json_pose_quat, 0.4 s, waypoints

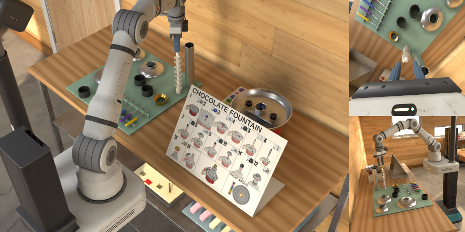R 676 255 255, 1 0 -100, 76 65 1, 32. Base. Camera -453 -906 1384, 50 53 -68, 71 -71 -3
{"arm": {"position": [0.676, 0.255, 0.255], "rotation": [0.003, 0.418, 0.908, 0.002], "gripper": 0.032}, "base": [0.000, 0.000, 0.000]}

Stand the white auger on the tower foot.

{"arm": {"position": [0.676, 0.255, 0.222], "rotation": [0.002, 0.419, 0.908, 0.002]}}
